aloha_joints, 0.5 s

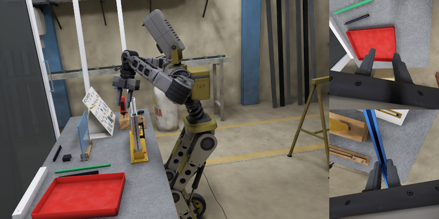R joints 88 93 -79 83 -84 92 -40, 359 -570 979, 14 11 -98, 51 -86 -2, 13. L joints 116 77 -82 124 99 -108 110, 349 331 1098, 26 10 -96, -86 47 -19, 36. Torso joints 381. Base. Camera 282 1525 1436, -9 -95 -31, -99 12 -8
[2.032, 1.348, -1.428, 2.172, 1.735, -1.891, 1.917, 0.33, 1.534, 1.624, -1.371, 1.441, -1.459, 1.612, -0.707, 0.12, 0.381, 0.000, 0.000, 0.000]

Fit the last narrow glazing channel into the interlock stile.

[2.104, 1.262, -1.412, 2.209, 1.834, -1.864, 1.680, 0.33, 1.659, 1.569, -1.173, 1.560, -1.342, 1.867, -0.780, 0.00, 0.381, 0.000, 0.000, 0.000]
